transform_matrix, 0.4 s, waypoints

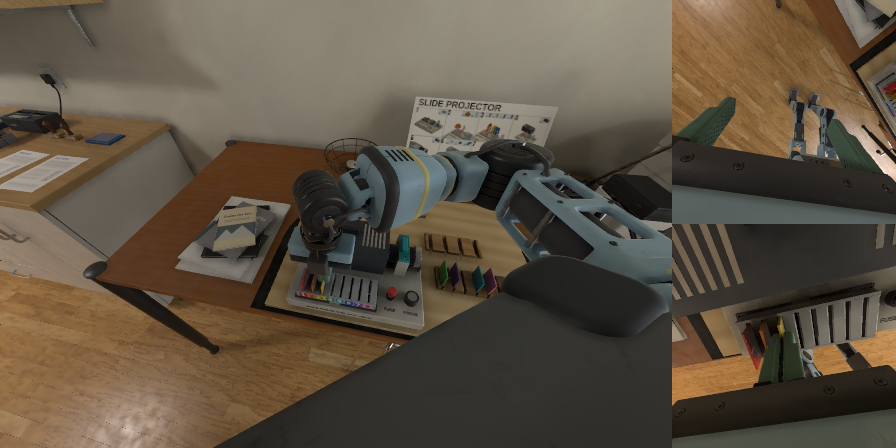R 410 -109 100, 0 1 -100, -57 -82 -1, 2. L 397 304 401, 0 0 -100, 0 -100 0, 110. Base. Head -24 47. Camera 179 -32 522, 62 -28 -73, -41 -91 0
right matrix: 0.819 -0.574 0.002 0.410 -0.574 -0.818 0.008 -0.109 -0.003 -0.007 -1.000 0.100; gripper: 0.002
left matrix: 1.000 0.002 0.002 0.397 0.002 -1.000 -0.001 0.304 0.002 0.001 -1.000 0.401; gripper: 0.110
base: 0.000 0.000 0.000
head: -0.423 0.824

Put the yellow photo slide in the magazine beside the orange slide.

right matrix: 0.819 -0.574 0.002 0.410 -0.574 -0.819 0.007 -0.109 -0.002 -0.007 -1.000 0.096; gripper: 0.012
